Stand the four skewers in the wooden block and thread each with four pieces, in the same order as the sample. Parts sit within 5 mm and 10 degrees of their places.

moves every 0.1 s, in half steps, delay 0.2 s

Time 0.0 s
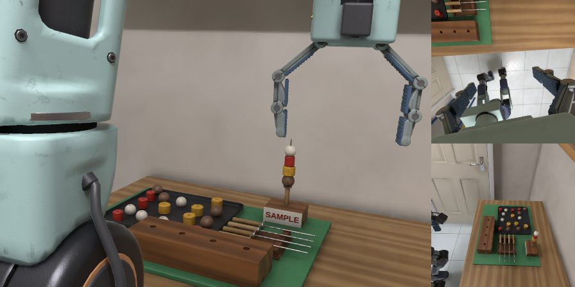C512 R544525382499600500598501481138e484446319

hold
B502502498
B507507493
B515514486
B522521480
B528526475
B532529471
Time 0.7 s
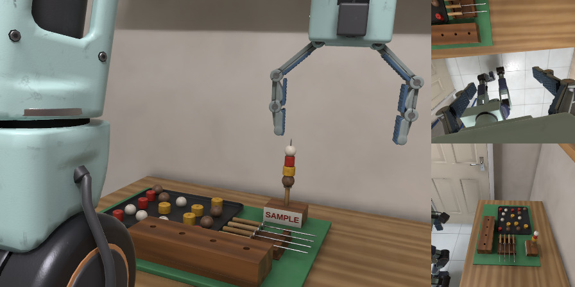C512 R543525386499600500597501477138e481446325

B534531469
B534532469
B533531470
B531528472
B526523477
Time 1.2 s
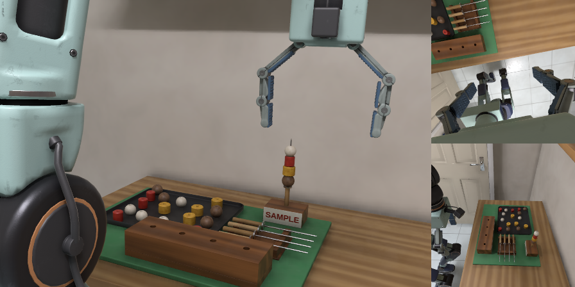C512 R540525400499600500594501466138e471446346

B519518482
B513512488
B506506494
hold
hold
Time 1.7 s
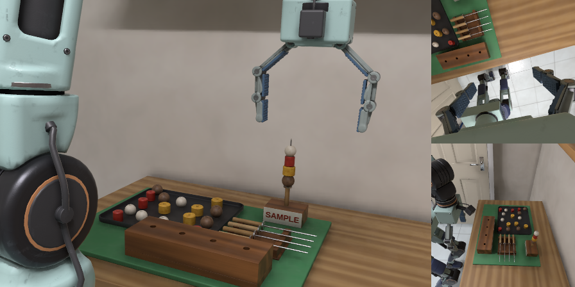C512 R539525407499600500592501460138e468446357

hold
hold
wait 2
R500494500e500494500
R500480500e500480500
R500464500e500466500
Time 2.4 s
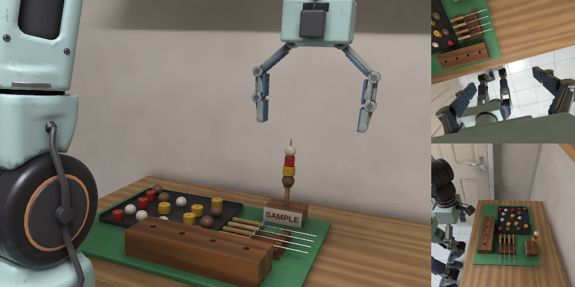C512 R539525407499600500592501460138e468445357

R500452500e500460500
R500450500e500458500
R500454500e500458500
R500458500e500458500
R500462500e500460500
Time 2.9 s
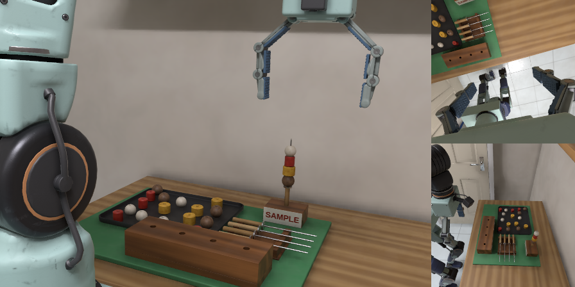C512 R539513407499600500592501460138e467435357

R500462500e500460500
R500462500e500460500
R500468500e501460501
R500484500e501472501
hold
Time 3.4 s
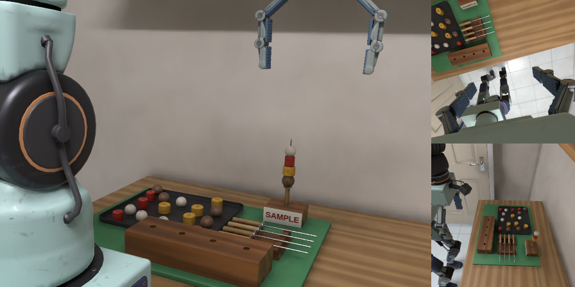C512 R539502407499600500592501460138e467424357

hold
hold
hold
R498518513499502501460
R497542528499506504460
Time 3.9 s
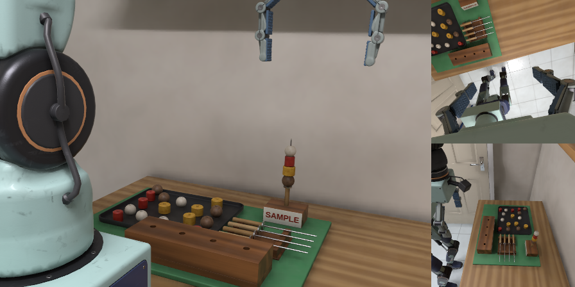C512 R539501407499600500592501460138e468422357

R497570548496520513460
R495588558491536520460
R495592558490546524460
R495586552491550528460
R495584549490554530460
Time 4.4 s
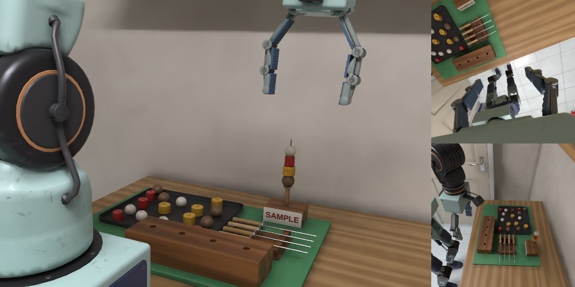C512 R538518418487599496582508443096e478428375

R498584549488554531460
R497586551488554531460
R497586548490554530469
R494584548490554530500
R495584549491554531500
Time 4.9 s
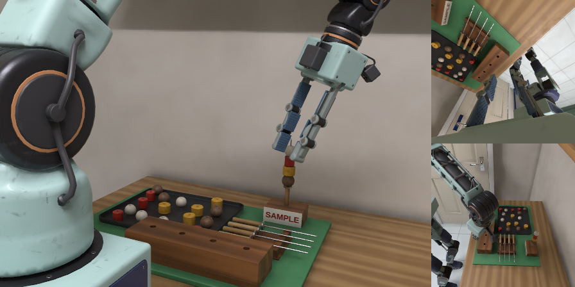C512 R537541432457590498539517409023e497446395

R497586548491554531500
R495586547490554530500
R494588548490554527500
R492588549491550525500
R494580542494538520500
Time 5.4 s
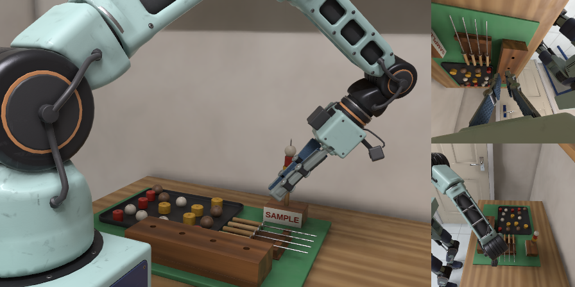C512 R535565445436575516485509402014e513468403

R497568534497524511500
R497546523499514504500e508534511
R498530516e501524513
R500518508500502500500
R500512503
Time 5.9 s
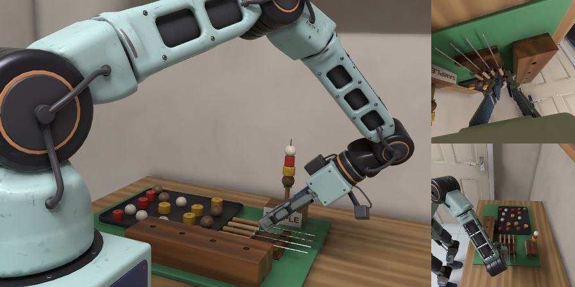C512 R534583454432567530460500408014e519482406

hold
hold
hold
hold
hold
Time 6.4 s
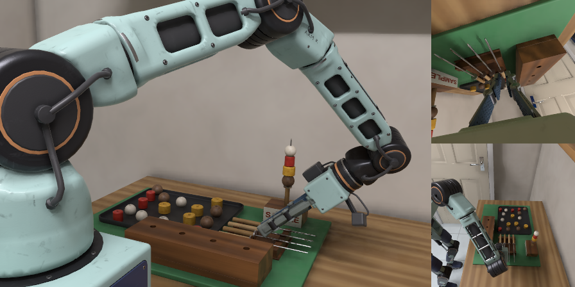C512 R534586455432567530460500409014e519483407

R494514508501500501500
R490530515
R491536511
R496532504
R500520500
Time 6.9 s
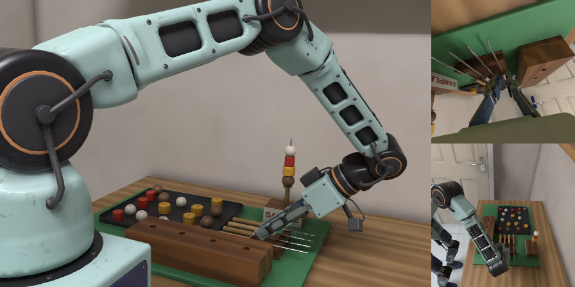C512 R532591457431566530460500408014e520487408

R500512500500502500500
hold
hold
hold
R500500500500500500486
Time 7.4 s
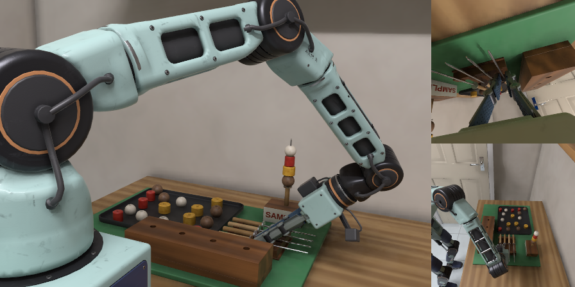C512 R532594457432566531459500409014e520489408

hold
hold
hold
hold
hold
hold
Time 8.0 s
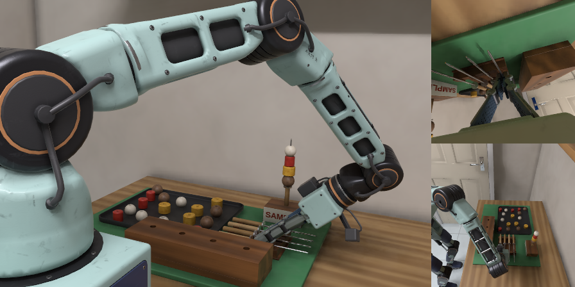C512 R532594457432566531459500409002e520489408

hold
R500478500
R500454500499500496500
R499432499492500480500
R496422499483500463500
R493420499477498450500
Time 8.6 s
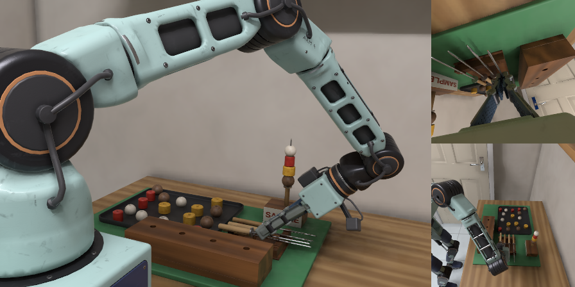C512 R532583457439574528458501409002e516479408

R490428498474498445500
R490432496472500440500
R489434491472500440500e351426503
R486434489472500440500
R482438484472500440500
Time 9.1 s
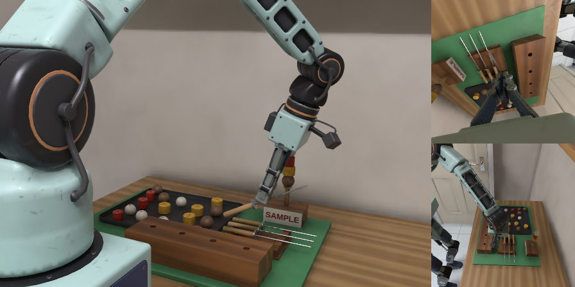C512 R529566455481598509459501409002e480450409

R478448474472500440500
R474460464472502440500
R469476457472502440500
R468492450471500442500
R469506452477500450500
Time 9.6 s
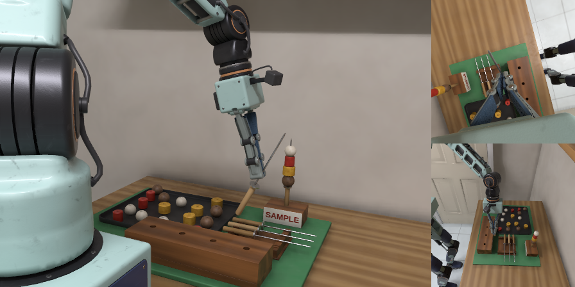C512 R522553445539590483459501409002e441445407

R474514456482502462500
R485520467489502477500
R493522482494500489500
R497518491
R497512497
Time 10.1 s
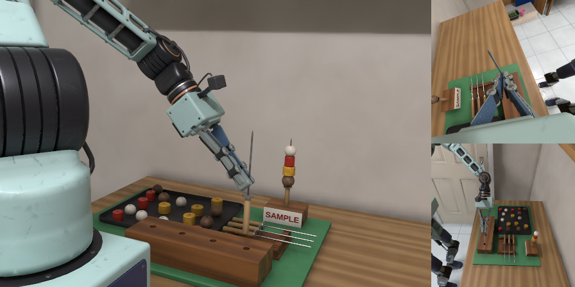C512 R517557436560575473458500409002e417459409

hold
R500502500
hold
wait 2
R501512499
R503524497499500501500
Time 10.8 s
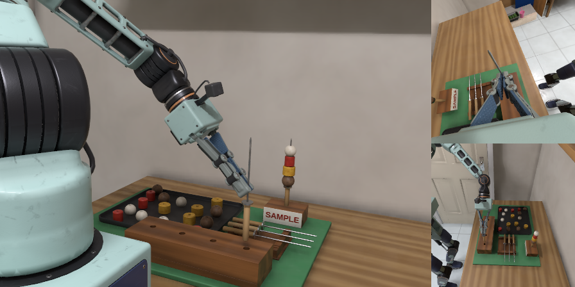C512 R517559436560575472458500409002e417460409

R503522497
R500514500
R499512499
R499512501
R499508501
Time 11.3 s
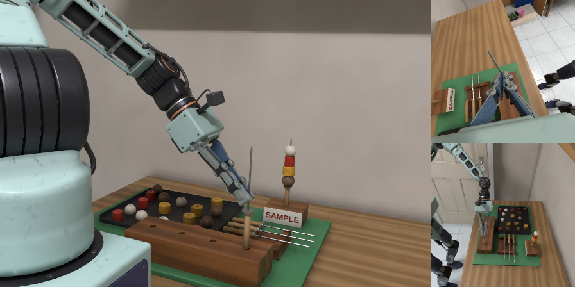C512 R517563435560575472458499409002e417462411

hold
R500500500
hold
hold
R500512500
R499526501
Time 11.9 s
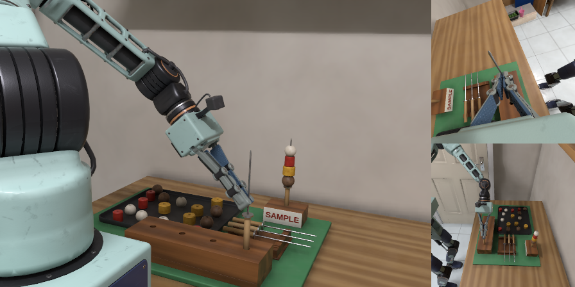C512 R517565436560575472458499409002e417463412

R499534501
R500534500
R500526500
R499514499500500500524
hold
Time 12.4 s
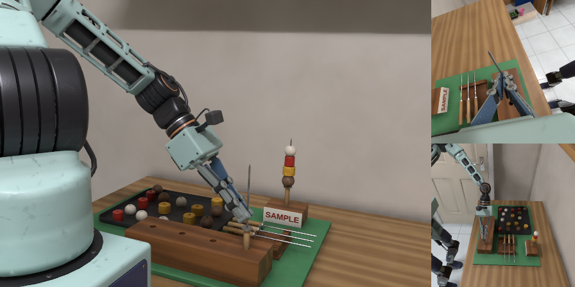C512 R517573435560575472458499409002e417468415

hold
hold
R500500500
hold
hold
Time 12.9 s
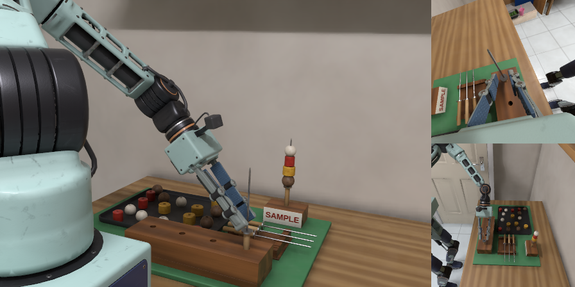C512 R517573435560575472458499409030e417468416

hold
hold
R486492511503500506500
R471484522505500514500
R474482534512500530500
R487486541519500545500
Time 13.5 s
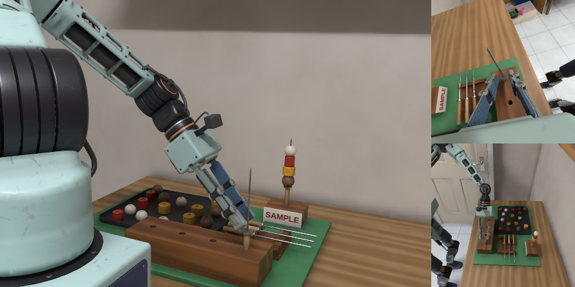C512 R514571438556578473458499409030e419464414

R509490544523500553500
R526494544523502555500
R536498540525502557500
R542502537526500555500
R545506532526500555500e647512496
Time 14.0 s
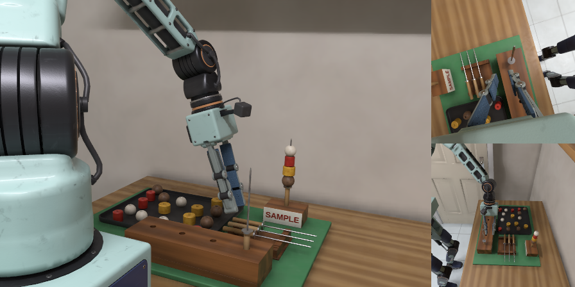C512 R515569449519598489458498409030e455446410

R545510532528500557484
R545518532528500557500
R545522529528500557500
R539530526528500557500
R535536524526500555500
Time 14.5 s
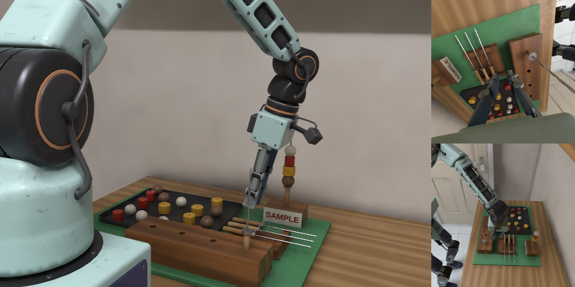C512 R527572458468594513459498409014e494457409

R527542519522502546500
R518542513517502534500
R510534507512502521500
R504528504508500511500
R501520501
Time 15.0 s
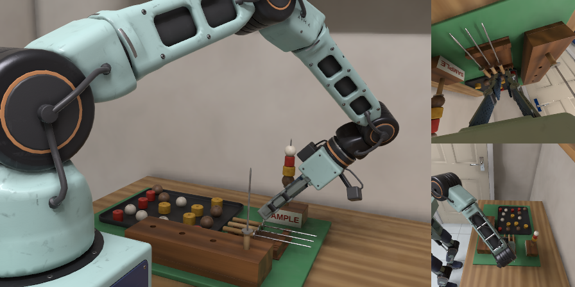C512 R535581463433569529459499409014e520484406

R499514501
R500506500500502500500
hold
hold
hold
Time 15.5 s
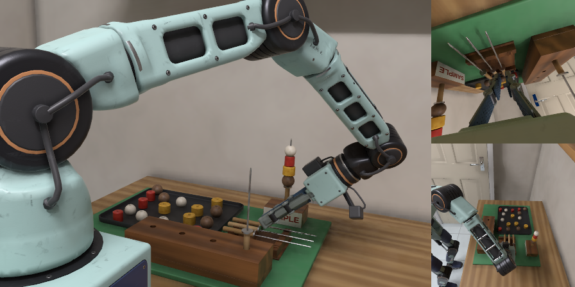C512 R535585464431566531459500409014e522488406

hold
R500516500
R500532500
R501538501
R501532499
R500522500
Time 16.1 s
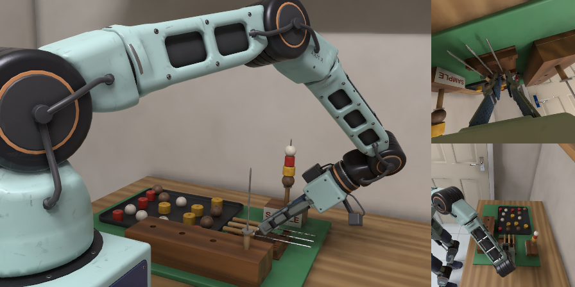C512 R535591464431566531459500409014e523492407

R500510500
R500504500
hold
hold
R500500500500500500486
hold
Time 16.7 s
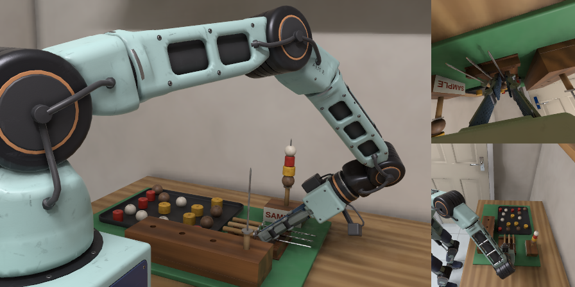C512 R535594464431566531459500409014e523494407

hold
hold
hold
hold
hold
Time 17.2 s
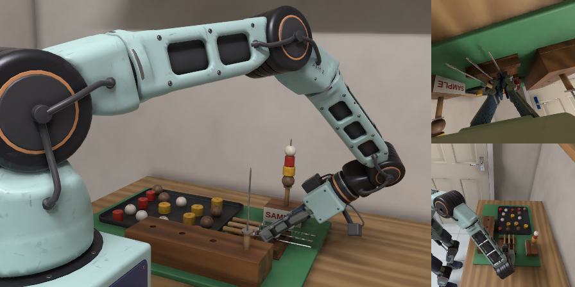C512 R535594464431566531459500409002e523494407

hold
R500476500
R500450500497500494500
R499428499490500479500e448406515
R493416499483500463500
R487414498477500450500
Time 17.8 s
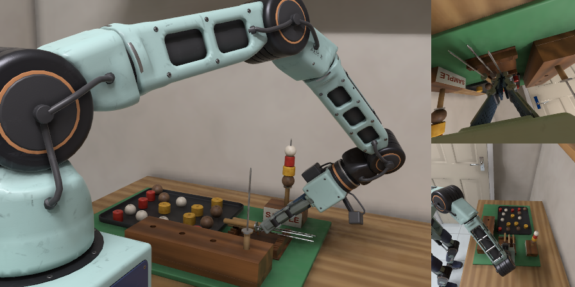C512 R535582464439574528458500409002e518483408

R483418494472500443500
R477426491471498442500
R473428487471498442500
R463436480471500442500
R454450475471500442500
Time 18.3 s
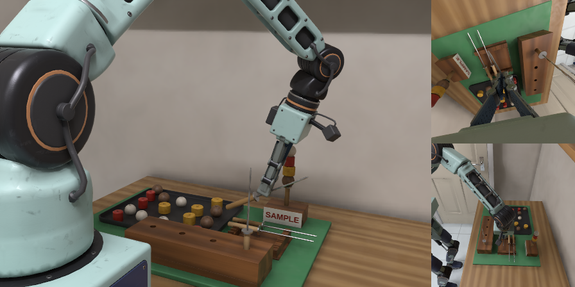C512 R529561461486599506459500409002e482451409

R445466470472500440500
R441484465472500440500e360490489
R438498463472502443500
R435508463472502443500
R437512464477500450500
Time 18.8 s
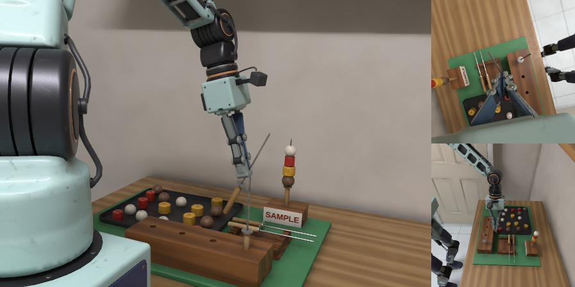C512 R514556451539590481458499409002e444445406

R445512464482500462500
R462514470489500477500
R476514481494500489500
R486512489
R492510494
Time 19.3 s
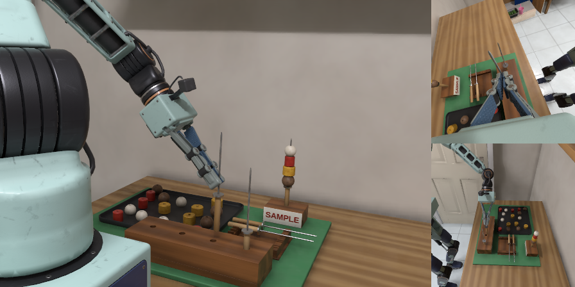C512 R502559443560575472458500409002e418456406

R497506497
hold
hold
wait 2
R500506500
R500512500
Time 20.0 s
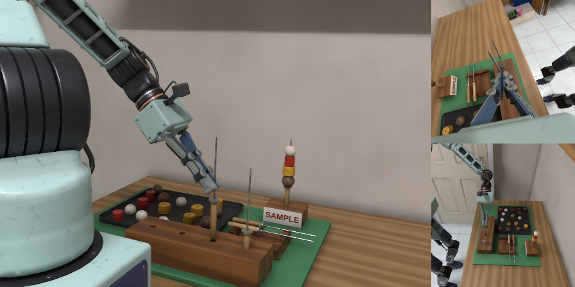C512 R502560443560575472458499409002e417456406

R500512500
R500510500
R500510500
R500512500
R500508500
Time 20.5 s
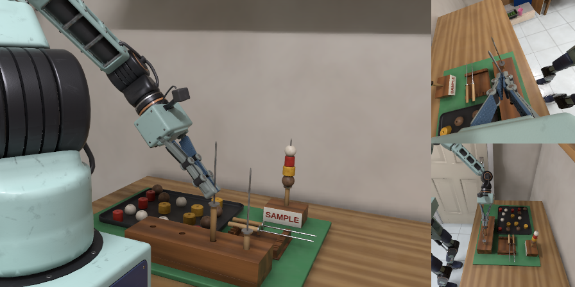C512 R502563443560575472458499409002e417458407

R500504500
hold
hold
hold
R500512500
